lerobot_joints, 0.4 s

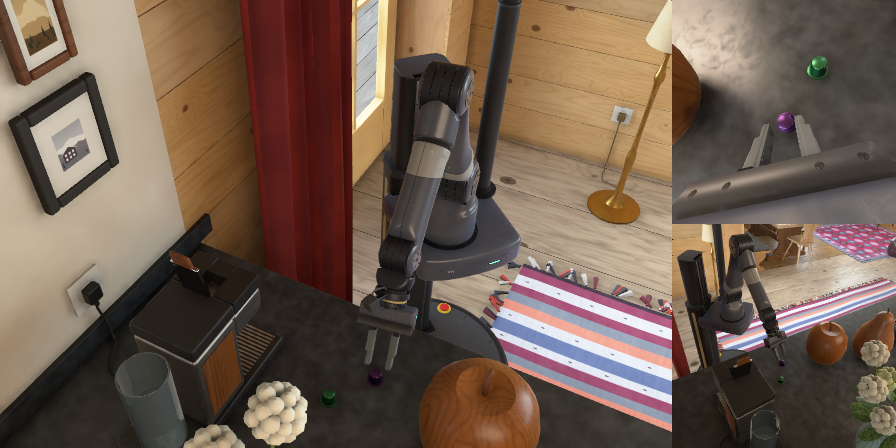R joints 41 30 102 10 15 -14, 445 -330 49, 45 -32 -83, -58 -81 0, 32. Torso joints 523. Camera 1205 -635 1177, -71 20 -68, 29 96 -1
{"j1.pos": 40.8, "j2.pos": 29.5, "j3.pos": 102.3, "j4.pos": 9.6, "j5.pos": 14.6, "j6.pos": -13.9, "grip.pos": 29, "t1.pos": 522.9}

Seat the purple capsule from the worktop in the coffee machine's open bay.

{"j1.pos": 41.0, "j2.pos": 32.9, "j3.pos": 101.4, "j4.pos": 12.9, "j5.pos": 12.2, "j6.pos": -17.3, "grip.pos": 29, "t1.pos": 523.0}
